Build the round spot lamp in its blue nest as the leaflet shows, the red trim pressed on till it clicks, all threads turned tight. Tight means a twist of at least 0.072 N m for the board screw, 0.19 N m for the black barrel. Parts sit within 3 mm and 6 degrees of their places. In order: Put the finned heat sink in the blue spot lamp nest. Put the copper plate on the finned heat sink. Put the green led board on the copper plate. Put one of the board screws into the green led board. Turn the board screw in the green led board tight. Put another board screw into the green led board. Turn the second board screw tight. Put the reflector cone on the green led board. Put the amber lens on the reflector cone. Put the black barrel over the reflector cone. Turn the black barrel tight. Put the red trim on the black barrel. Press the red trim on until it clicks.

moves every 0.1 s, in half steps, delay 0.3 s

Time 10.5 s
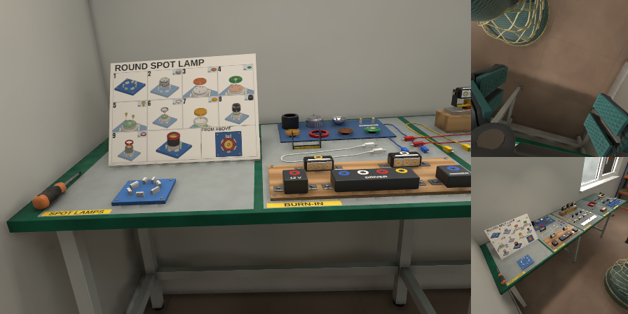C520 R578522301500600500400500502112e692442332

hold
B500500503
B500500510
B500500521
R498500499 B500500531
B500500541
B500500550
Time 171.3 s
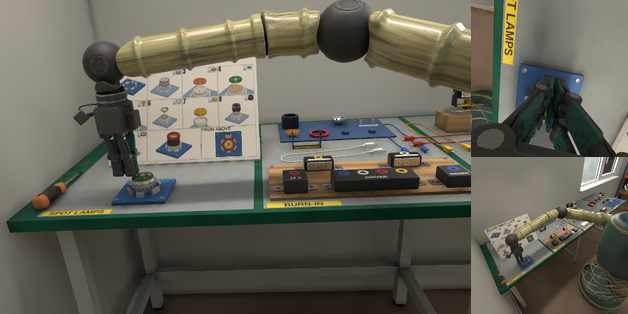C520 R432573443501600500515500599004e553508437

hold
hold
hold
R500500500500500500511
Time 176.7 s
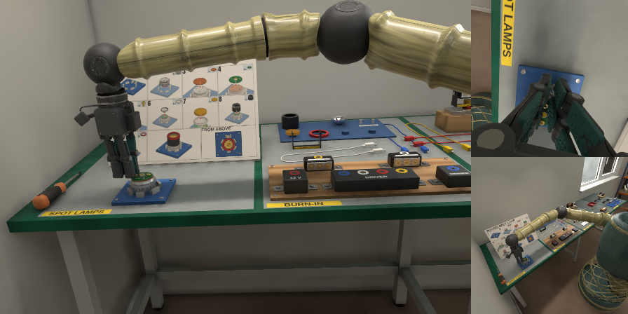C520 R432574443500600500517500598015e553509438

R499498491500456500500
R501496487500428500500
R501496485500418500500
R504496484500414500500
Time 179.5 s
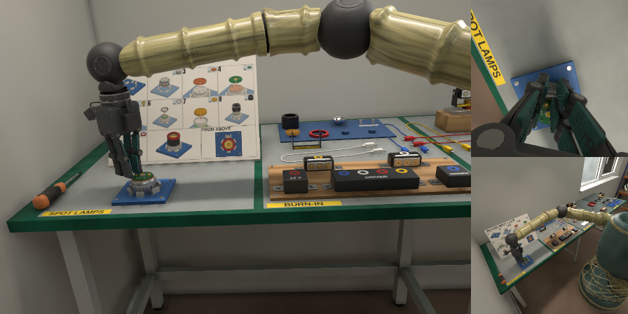C520 R433574444500600499543501590014e553508437

R507498481499392502500
R509500482500396500494
R503502493500466500500
R495500509500554500500
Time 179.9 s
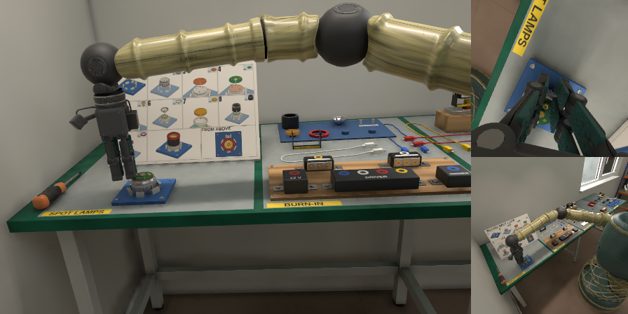C520 R433573440500600500464500593014e554511439

R494502517500598500500
R495502519500610500500
R498504521500610500500e495486492
R503504520500608500500e497474490
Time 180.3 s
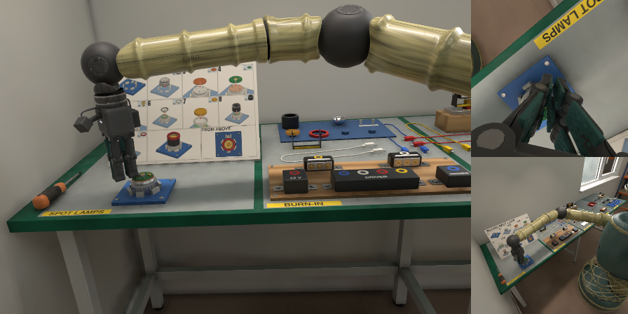C520 R433573440500600500461500592006e553510438

R508504518500608500500e502472494
R512504518500608500500e508478501
R510502512500580500508e509490505
R500502500500500500500e500508504
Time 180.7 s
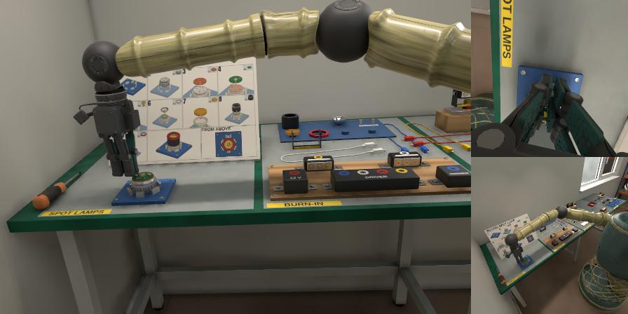C520 R433573444500600500540500592006e553506436

R491504490500428500500e493522502
R489502483500400500500
R492498482502396501500
R497498480501394503500
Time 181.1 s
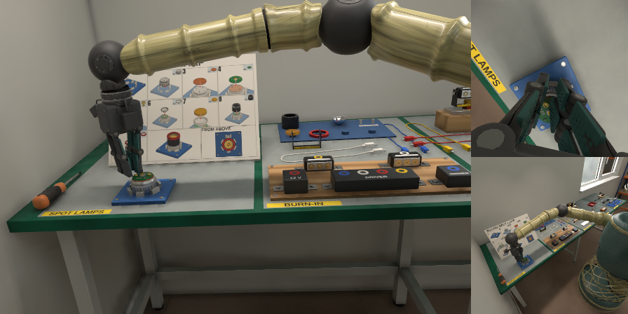C520 R433574445500600499563500578014e553507437

R502500479499392502500
R507500481500392500500
R509500482500392500500
R508500486500420500500
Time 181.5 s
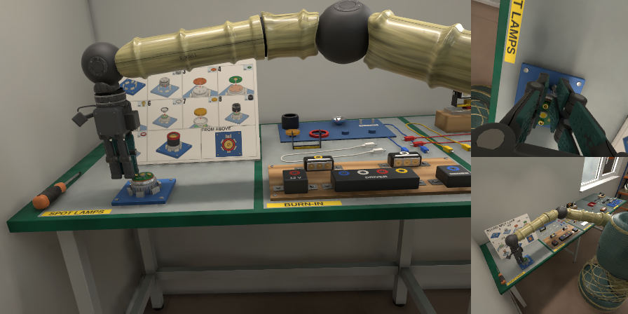C520 R432574441500600500487500599014e553510438

R504500495500464500500
hold
hold
R500500500500504500500
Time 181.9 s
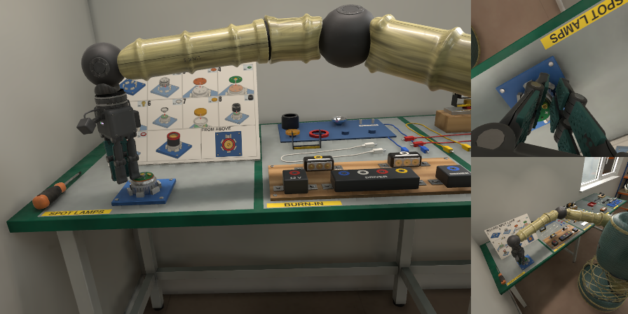C520 R434574438500600500429500570014e555511440

R499500502500512500500
R499498504498520499494
R499500504498516499500
hold
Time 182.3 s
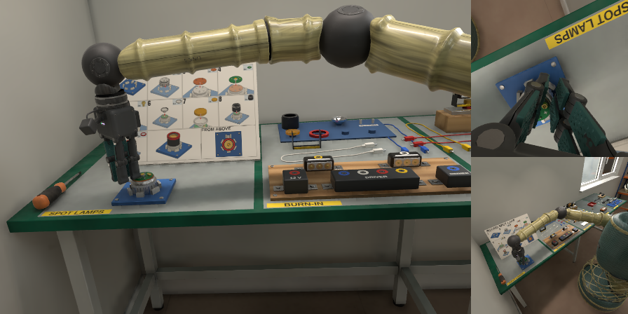C520 R434574438500600500429500571014e555511440

R502502501502502501497
hold
R500502500500500500500
R500502500500506500500
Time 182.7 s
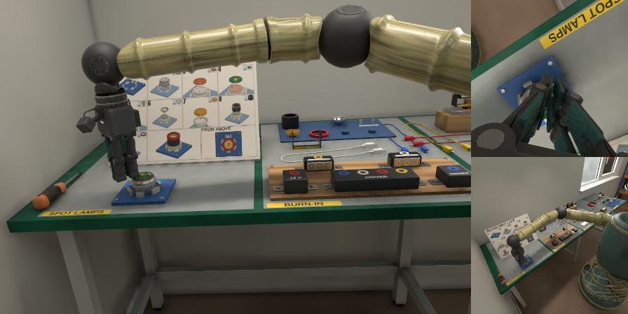C520 R433573439500600499436501577001e554511440

R496502505500540500500
R493502512500576500500
R494502517500592500507
R496502516500590500500
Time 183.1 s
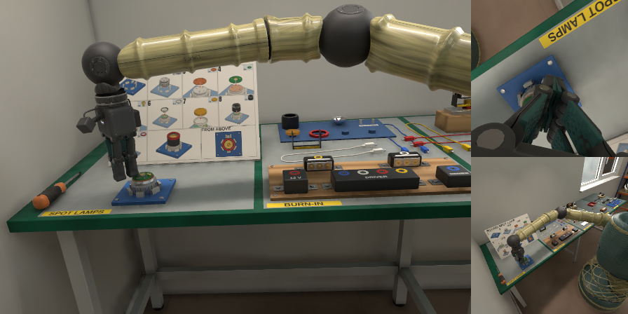C520 R434573439500600500441500581000e554510439

R499502508500554500500
hold
hold
R500500500500500500500
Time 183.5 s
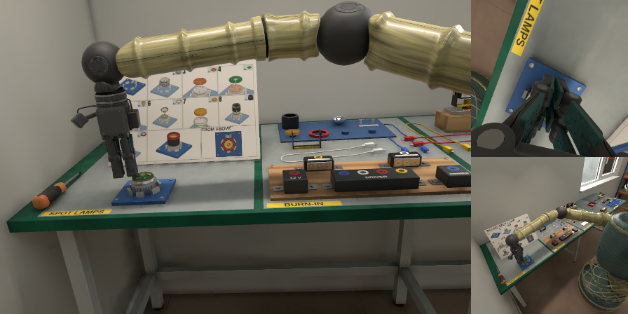C520 R433573442500600500500500600003e553509438

hold
hold
hold
hold
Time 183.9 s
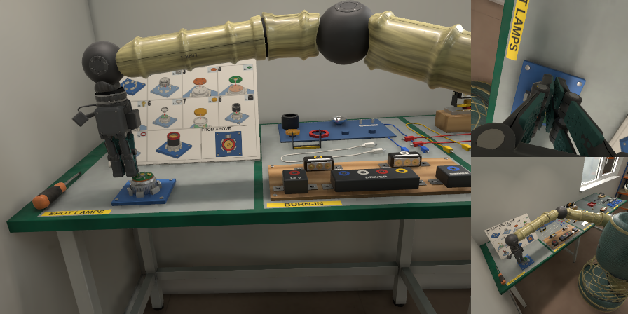C520 R433573442501600500504500600004e553509438

R500500500500500500512
hold
hold
hold
hold
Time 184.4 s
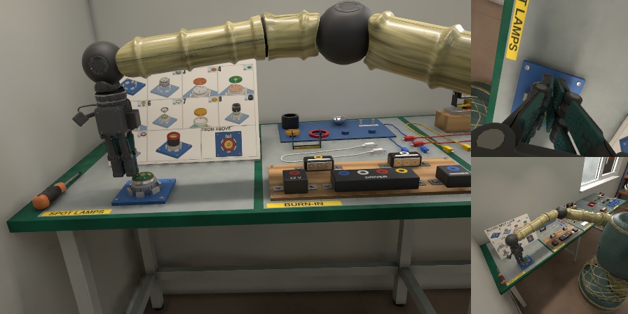C520 R433573442501600500503500600015e553509438

hold
R498496499
R499492497501500503503
R501492498501498503500
R500494494500466500500
R501498485500422500500
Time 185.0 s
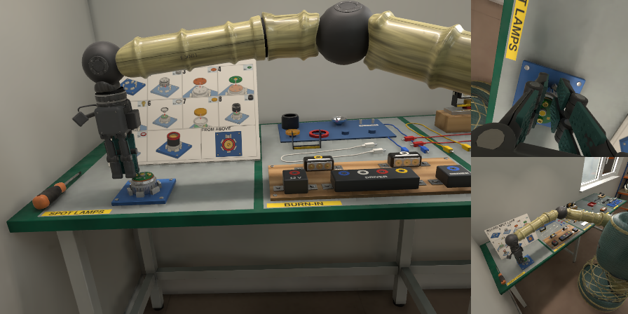C520 R432573442500600500503500600016e553509438

R503500480500398500500
R511500483500394500500
R509502487500424500500
R504504495500468500500
